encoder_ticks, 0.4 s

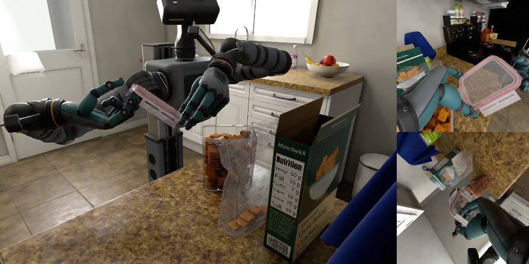R joints 135 127 -101 101 158 -83 109, 278 -372 257, 35 67 66, 50 46 -73, 20, tips 15 32 124, 24 68 127, 6 65 126, -10 40 66, -22 39 59. L joints 105 -2 -78 88 80 -49 75, 355 -275 193, -27 -57 -78, -81 57 -14, 96, tips 17 10 124, 24 -101 126, 7 -100 125, -11 -43 56, -22 -42 51. Torso joints 667. Camera 796 -656 391, -67 64 -37, 69 72 0
3583,3498,904,3200,3850,1106,3291,20,15,32,124,24,68,127,6,65,126,-10,40,66,-22,39,59,3237,2027,1162,3046,2958,1494,2900,96,17,10,124,24,-101,126,7,-100,125,-11,-43,56,-22,-42,51,667

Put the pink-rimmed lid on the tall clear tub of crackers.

3644,3507,907,3149,3818,1043,3321,13,15,31,124,23,60,124,6,61,125,-10,40,65,-21,39,59,3238,2033,1160,3044,2964,1488,2887,81,14,-16,128,23,-90,128,6,-90,126,-10,-42,56,-22,-42,51,667
